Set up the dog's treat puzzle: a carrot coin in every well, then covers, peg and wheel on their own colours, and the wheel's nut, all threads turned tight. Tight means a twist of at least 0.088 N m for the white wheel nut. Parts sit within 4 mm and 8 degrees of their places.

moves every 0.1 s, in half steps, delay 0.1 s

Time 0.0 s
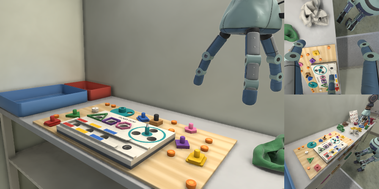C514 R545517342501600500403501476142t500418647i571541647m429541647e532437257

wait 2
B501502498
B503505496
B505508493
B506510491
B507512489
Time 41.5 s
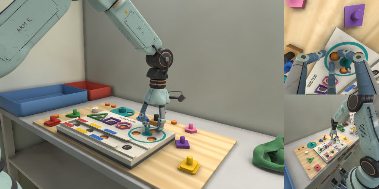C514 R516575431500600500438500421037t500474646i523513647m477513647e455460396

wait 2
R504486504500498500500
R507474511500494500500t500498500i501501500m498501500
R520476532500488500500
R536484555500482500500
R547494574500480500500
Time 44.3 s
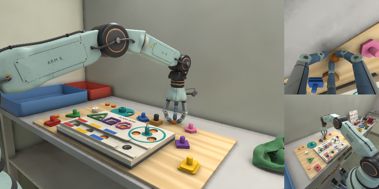C514 R541582468500600500477500403027t500478646i518510646m481511646e474499416

Rt500505499i495498499m504498499
Rm504498499
Rt500502500
Ri496499499
hold
hold
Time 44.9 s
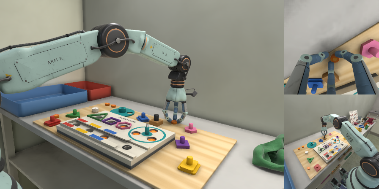C514 R541582468500600500477500403023t500483646i517508646m481509646e474499416

hold
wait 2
R498484500500492500500
R494464500500482500500
R474446494500474500500
R451440486500466500500
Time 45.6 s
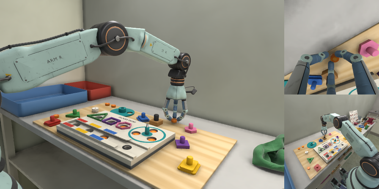C514 R540578468500600500483500401023t500483646i517508646m481509646e473496416

R423452478500462500500
R402472471500462500500
R394488470500464500500
R390498470500464502500
R392502470500462502500
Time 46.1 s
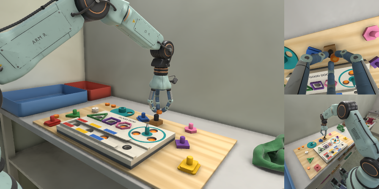C514 R519568462501600500517500401023t500483646i517508646m481509646e458470410

R392502468498462502500
R392500468498464502500
R394500470500464502500
R398504470500462502500
R406506473498462502500
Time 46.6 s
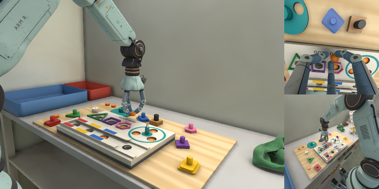C514 R490568454501600501550500414023t500483646i517508646m481509646e442454401

R421512478498464502500
R441516484500466502500
R465518491500470502500
R484518497500480500500
R496514500500490500500
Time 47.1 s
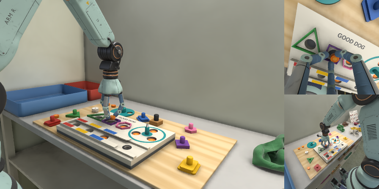C514 R471571449500600500576500435023t500483646i517508646m481509646e434449397

R500508500
hold
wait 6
Rt500498500i498500499m503500499
Rt500495500i502503500m500502500
Rt500492500i505504500m497504500
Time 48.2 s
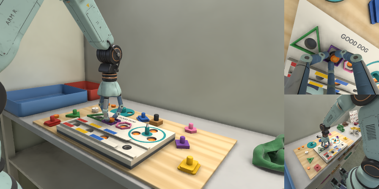C514 R470573449500600500578500438023t500482646i517508646m481509646e434450398

Rt500493501i505504501m496504501
hold
Ri502502500m498501500
hold
hold
hold
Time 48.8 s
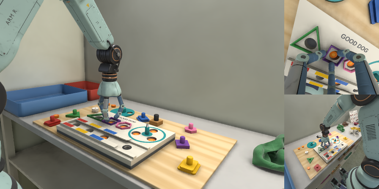C514 R470573449500600500578500438036t500474647i522513646m477513646e434449398

R500486504500494500500
R499474514500488500500t500498500i502501500m498501500
R495476542500480500500
R491486570500472500500
R489496591500468500500
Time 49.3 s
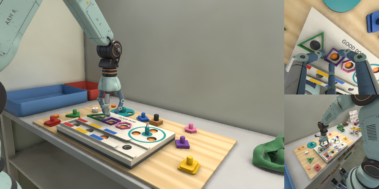C514 R470569455500600500585500447040t500472647i524514646m476514646e433449398

R489500599500468500500
R488504603500466500500
R488504603502466500500
R486506605502468500500
R486506603502468500500
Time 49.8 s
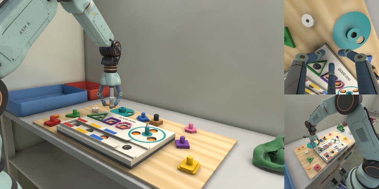C514 R467570483500600500597500476041t500472647i524514646m475514646e436459413

R486506603502468500500
R489506601502468500500
R489508595502468500500
R490512585502468500500
R491518570502468500500
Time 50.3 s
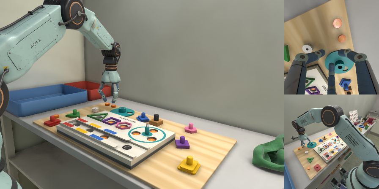C514 R463572510500600500600500506041t500472647i524514646m475514646e436477431

R494522552502468500500
R498522530502474500500
R499518512502484500500
R500510502500492500500
R500504500
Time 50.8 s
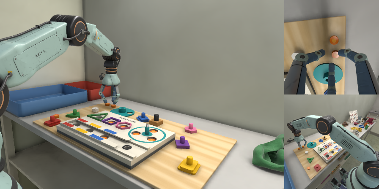C514 R462577519500600500596500528041t500472647i524514646m475514646e436490439

hold
hold
hold
R500496500500492500500
R498494502500486500500
R496498502502488500500
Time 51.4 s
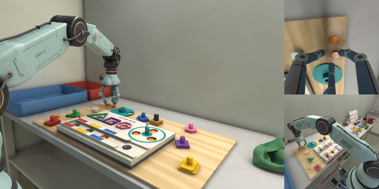C514 R462577519500600500595500531041t500472647i524514646m475514646e436491439

R498504500500494500500
R500504500500498500500
hold
R500502500
hold
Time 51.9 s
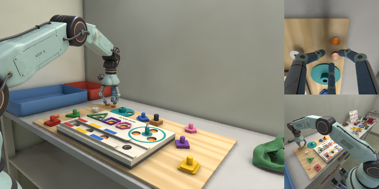C514 R462577519500600500593500536041t500472647i524514646m475514646e436491439

hold
hold
R502512498
R504524498t500507500i496497500m505497500
R504526498t500512500i490494500m510494500
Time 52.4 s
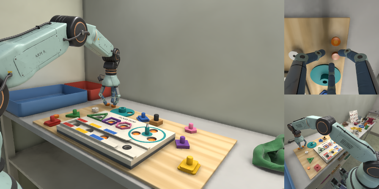C514 R462579519500600500593500536040t500472647i524514646m475514646e436491439

R502522500t500506500i493496500m507496500
Rt500503499i496498499m504498499
R500504500t500501499i497499499m503499499
Rt500502499
hold
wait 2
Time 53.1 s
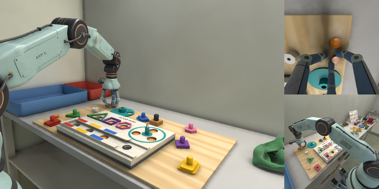C514 R462583519500600500593500536023t500482646i518510646m482509646e436493440

hold
R500484498500494500500
R499464492500490500500
R496450470500486500500
R494448443500482500500
R492462415500480500500
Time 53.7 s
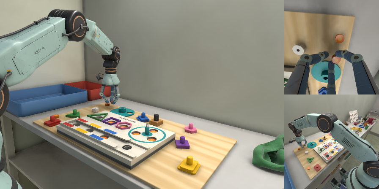C514 R462573513500600500589500546023t500482646i518510646m482510647e435482434

R490480397500480500500
R486492389498480500500
R488498389498480500500
R488500389498480500500
R488500389498482502500
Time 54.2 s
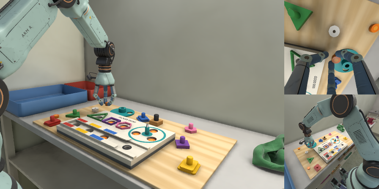C514 R459571487501600501580499560023t500482646i518510646m482510647e433463419

R488502395498482502500
R489502403498480500500
R492504419498480500500
R495508437498480500500
R497512462498486500500
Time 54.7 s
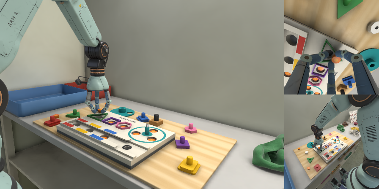C514 R456571460500600501566499575023t500482646i518510646m482510647e430449401

R497514480498490500500
R498510494
R500506500
R500502500
hold
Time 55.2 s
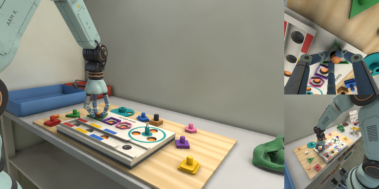C514 R455574457500600500562500578023t500482646i518510646m482510647e430449400

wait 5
Ri498500499m502500499
Rt500497500i500501499m500501499
Rt500493501i503503500m497503500
Rt500492501i504503500m496503500
Ri504503501m496503501
Rt500497500
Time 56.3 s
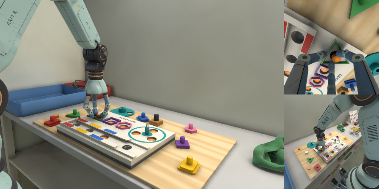C514 R455574457500600500562500578031t500476647i521512646m479512646e430449401

Rm499501500
hold
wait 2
R506492506504500498500t500496500i503502500m496502500
R513484515506500496500
R524486528508500495500
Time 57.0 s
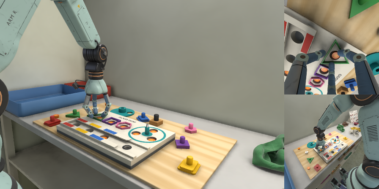C514 R456573458501600501562499578039t500473647i524514647m477514646e430449400

R533496539509500493500
R531508536509500491500
R524516530511500493500
R513520517508500495500
R506518504504500496500
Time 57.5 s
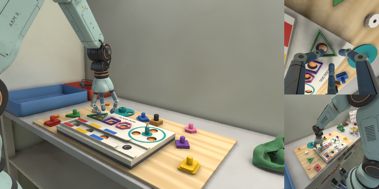C514 R463573466507599509562489578045t500470647i526515647m473515647e431451403

R500512500
R500508500
R498506498
hold
R496504498
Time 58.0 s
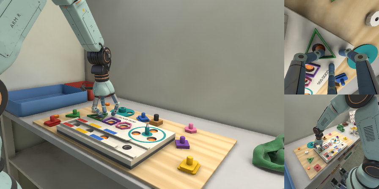C514 R464575467508599511562486577044t500471646i526515647m473515647e432452404

R496504498t500498501
R496504498t500497501
R496504498t500496502i501500500
R494504498
R494504496t500495502
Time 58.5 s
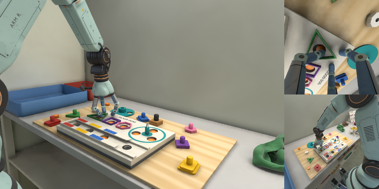C514 R463576467508599511562486577043t500472646i526515647m473515647e432452404

Rt500494502
R496504498
R494504498t500493502
hold
R496500498t500493502
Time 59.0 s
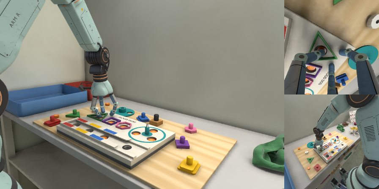C514 R462575466508599511562486577044t500471646i527515647m473515647e431451403

R498494498
R498488498
R500482500t500500499
R500482500t500504499
R500486500t500504499
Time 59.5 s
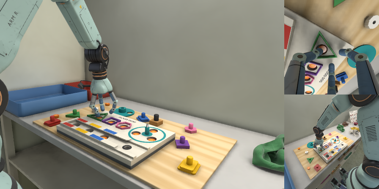C514 R462572466508599511562486577048t500466647i527515647m473515647e430450402

R500490500
hold
R500498500
hold
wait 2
R500486506t500503499i496498499m503498499
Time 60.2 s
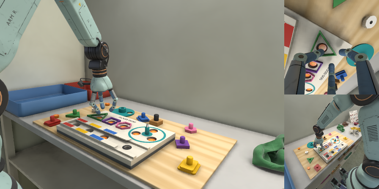C514 R462571466509599511562486577046t500469647i527515647m473515647e430449400

R497474516t500504499i495497499m504498499
R493478542498500502500t500502499i497498499m502499499
R491490572496498504500t500502499i497498499m503499499
R489502593494498504500t500500501i502501501m499501501
R487508601496500504500i502501501
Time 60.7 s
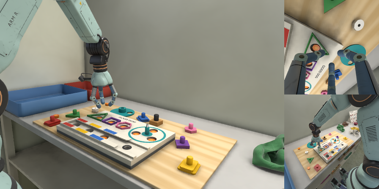C514 R461566474507599509562488578038t500472646i523513646m476514645e430451404

R484510603498500504500t500499501
R486510603498500504500
R486512605496500504500
R486512605
R489514597498500502500
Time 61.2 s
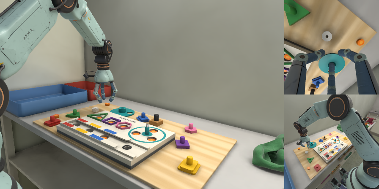C514 R457569502504600504562495578041t500472647i524514647m475514647e432468425

R490516585498500504500
R491522572498500504500
R494524554498500504500
R496522532
R499518512
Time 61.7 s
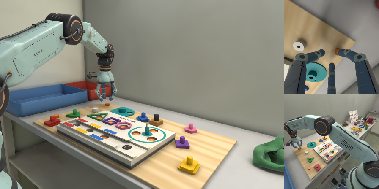C514 R454574523500600500562500578041t500472647i524514647m475514647e432492441

R500510502500500500500
R502506500
hold
hold
hold
